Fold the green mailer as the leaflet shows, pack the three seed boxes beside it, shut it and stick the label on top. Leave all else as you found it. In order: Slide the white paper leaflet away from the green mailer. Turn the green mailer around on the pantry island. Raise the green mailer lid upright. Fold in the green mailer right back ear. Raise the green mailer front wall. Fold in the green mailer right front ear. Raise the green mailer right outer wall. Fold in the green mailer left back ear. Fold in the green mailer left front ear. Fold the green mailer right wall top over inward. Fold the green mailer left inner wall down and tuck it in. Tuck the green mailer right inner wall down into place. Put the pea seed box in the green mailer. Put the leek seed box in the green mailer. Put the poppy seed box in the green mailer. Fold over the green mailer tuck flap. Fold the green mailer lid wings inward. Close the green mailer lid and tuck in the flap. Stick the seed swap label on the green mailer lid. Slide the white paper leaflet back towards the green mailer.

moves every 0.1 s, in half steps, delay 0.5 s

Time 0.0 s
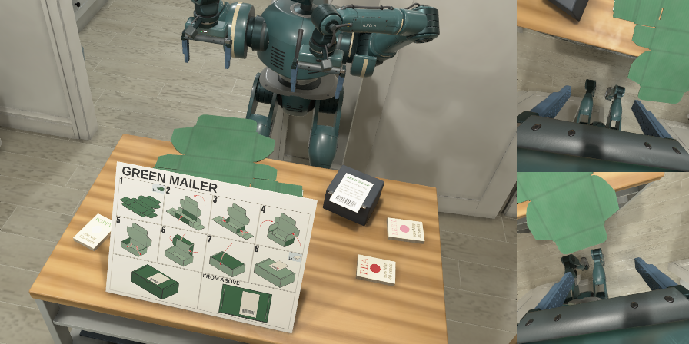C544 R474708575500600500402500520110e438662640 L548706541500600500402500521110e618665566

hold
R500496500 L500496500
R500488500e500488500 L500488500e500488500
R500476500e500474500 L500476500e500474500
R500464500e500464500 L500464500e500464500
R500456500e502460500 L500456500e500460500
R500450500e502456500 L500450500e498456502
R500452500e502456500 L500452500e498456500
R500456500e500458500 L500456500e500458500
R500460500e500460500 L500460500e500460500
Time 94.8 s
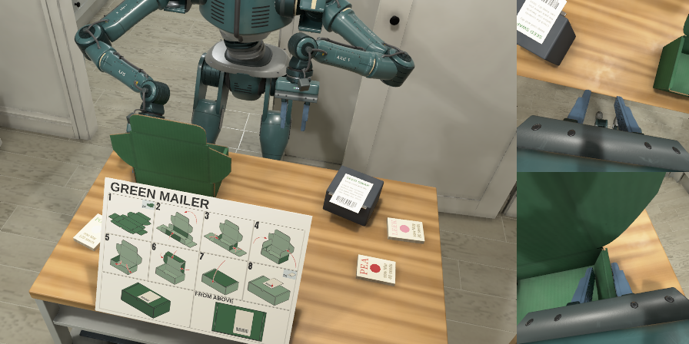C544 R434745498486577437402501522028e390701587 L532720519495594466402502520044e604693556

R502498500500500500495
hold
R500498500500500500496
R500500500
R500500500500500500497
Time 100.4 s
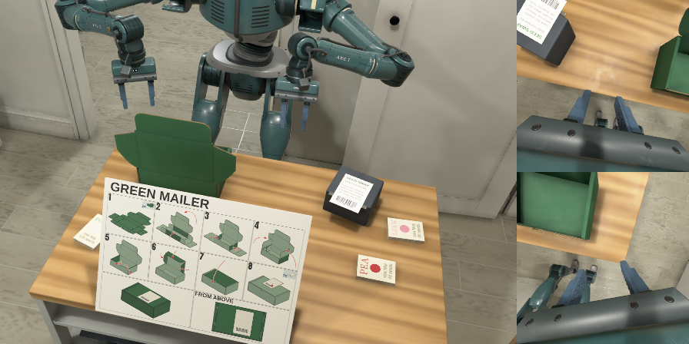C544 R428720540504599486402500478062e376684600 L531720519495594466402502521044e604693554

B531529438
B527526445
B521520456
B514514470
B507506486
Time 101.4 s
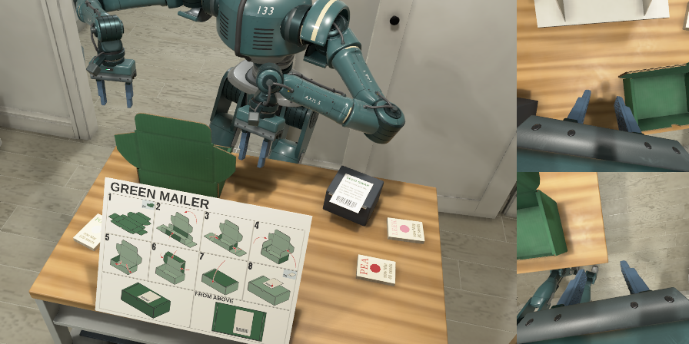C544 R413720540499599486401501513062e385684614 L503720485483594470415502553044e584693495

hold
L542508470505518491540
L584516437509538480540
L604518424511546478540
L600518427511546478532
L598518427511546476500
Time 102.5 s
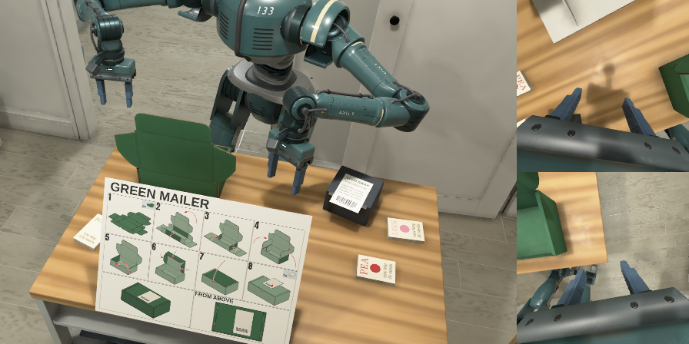C544 R413720540499599486401501512062e385684614 L529725466493598484443509582083e601688503

L598518427509546476500
L596518425509546476500
L598518425509546476500e475494481
L591518430509542478500
L556510455506528485500
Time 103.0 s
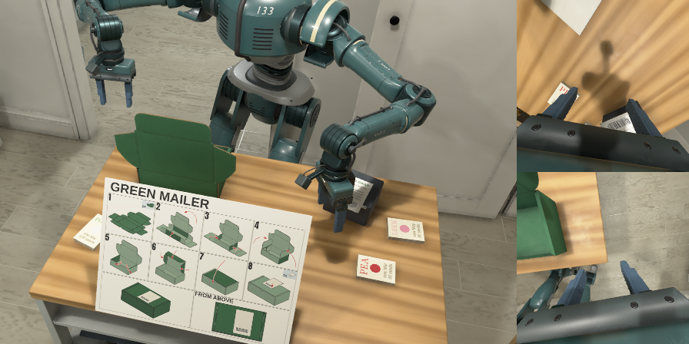C544 R413720540499599486401500512062e385684614 L556730446508599493484508598088e603686504

L516504486
hold
hold
hold
hold
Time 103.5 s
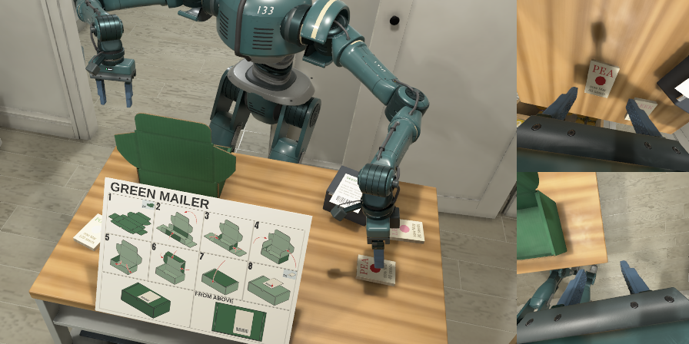C544 R413720540499599486401500512062e385684614 L580735428524597495521499598088e597685500

L498500498
hold
hold
hold
L498540498500500500490
L495578497
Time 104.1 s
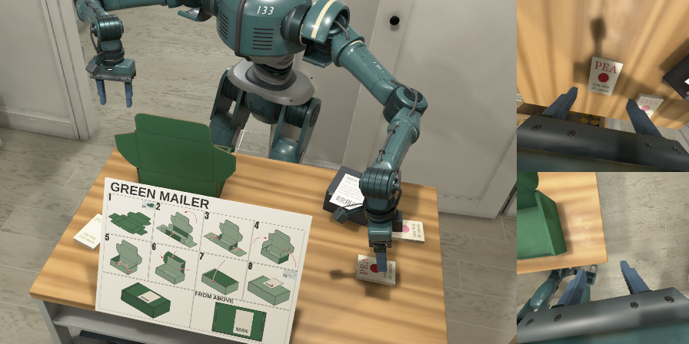C544 R413720540499599486401500512062e385684614 L579735428525597495522500597088e597686500

L497580496
L500556498
L500528500
hold
hold
hold
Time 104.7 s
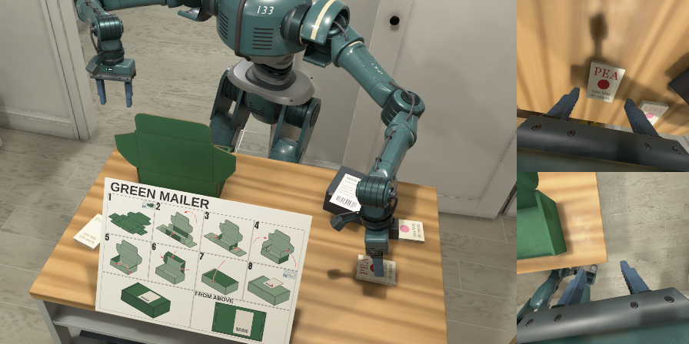C544 R413720540499599486401500512062e385684614 L579745427525597495522500597078e595690499

L500500500
hold
L502500500
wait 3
L500496502500500500497
L500494502
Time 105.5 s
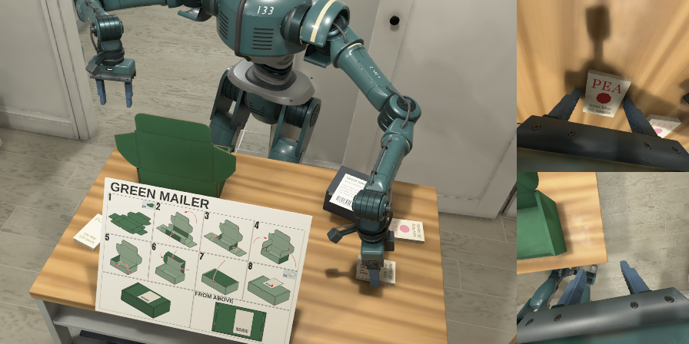C544 R413720540499599486401500512062e385684614 L579751427524597495522500597078e595691500

L500494500500500500497
hold
L500500500500500500497
hold
L500500500500500500497
L498494500
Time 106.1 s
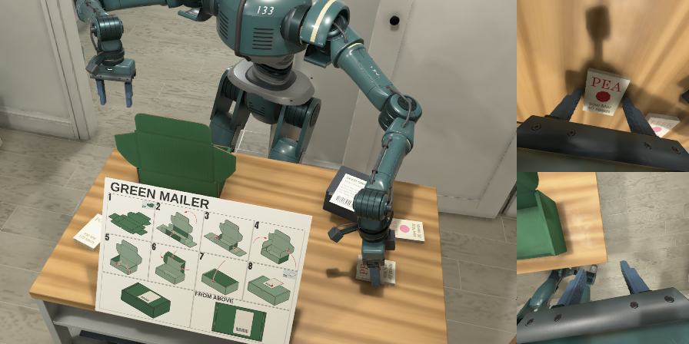C544 R413720540499599486401500512062e385684614 L579750427524597494522500597072e595691500

L498464500500500500497
L497434505498504500500
L479434521489520496497
L459452538480538491500
L447462552478550491497
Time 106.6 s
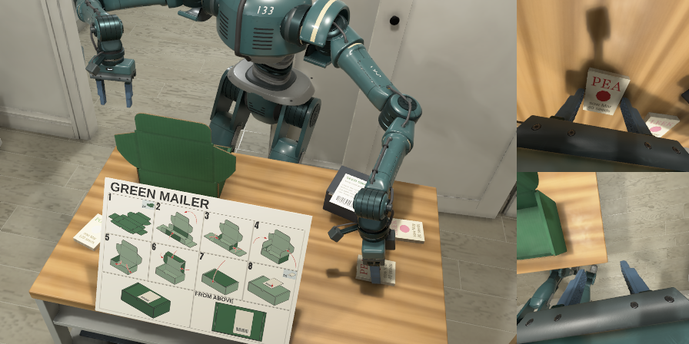C544 R413720540499599486401500512062e385684614 L579750427525597495522500597066e595691500

L435462564479556497500
L424462572482560505497
L416464575488560514500
L412468576493560523497
L408472576498560531500
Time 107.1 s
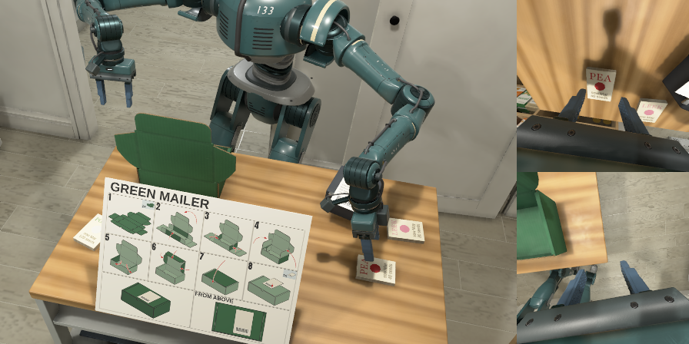C544 R413720540499599486401500512062e385684614 L571734435526594476546510588057e606685506

L406474578503558536497
L403474581508554541500
L403474581511552545497
L401474581515552544500
L401472583516548540497
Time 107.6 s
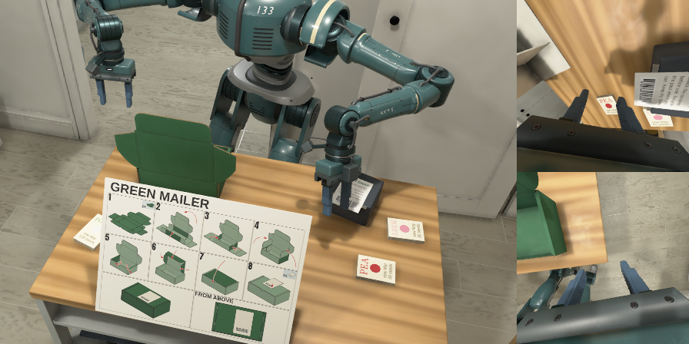C544 R413720540499599486401500512062e385684614 L549725455492591459582529549051e618678517

L401468585517544534500
L403470583516540524497
L402476577512534510500e446534437
L401490569503526492497e415540417
L401508559490518473500e379536403
